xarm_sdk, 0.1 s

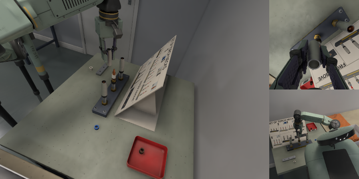R 602 197 216, 0 0 -100, 49 87 0, 24. Base. Camera 899 -192 526, -26 65 -71, 86 49 14
arm.set_servo_cartesian([601.9, 196.6, 215.5, -179.9, 0.1, 150.6])
arm.set_gripper_position(170)
base.move(0.0, 0.0, 0.0)

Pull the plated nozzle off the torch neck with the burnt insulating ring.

arm.set_servo_cartesian([571.5, 195.7, 179.5, -179.9, 0.1, 146.6])
arm.set_gripper_position(0)
base.move(-0.1, 0.0, 0.0)
